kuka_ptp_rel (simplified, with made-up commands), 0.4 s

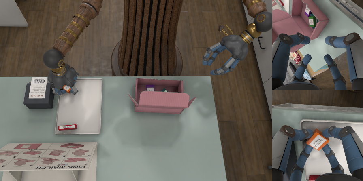R joints 11 4 19 80 -1 -84 -79, 504 -472 861, 0 0 -100, 66 75 0, 40, tips 0 -30 178, 30 0 178, 0 30 178, -30 0 178. L joints -24 -22 37 112 55 -79 -27, 480 230 1035, 37 -60 -71, -86 6 -50, 60, tips 0 40 179, 40 0 179, 0 -40 179, -40 0 179. Torso joints 692. Base. Camera 1035 -171 2040, -40 4 -92, 2 100 4

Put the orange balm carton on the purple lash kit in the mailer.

R: PTP_REL {A1 -0.15, A2 -0.59, A3 -0.16, A4 3.59, A5 0.21, A6 -3.01, A7 0.22}
R: GRIP(25.5)
R: SET_index({index_x -1.2, index_y 0.0, index_z -0.8})
R: SET_middle({middle_x 0.0, middle_y -1.3, middle_z -0.8})
R: SET_ring({ring_x 1.2, ring_y 0.0, ring_z -0.8})
L: PTP_REL {A1 0.02, A2 -0.04, A3 0.00, A4 0.01, A5 0.05, A6 0.02, A7 -0.04}
L: GRIP(59.9)
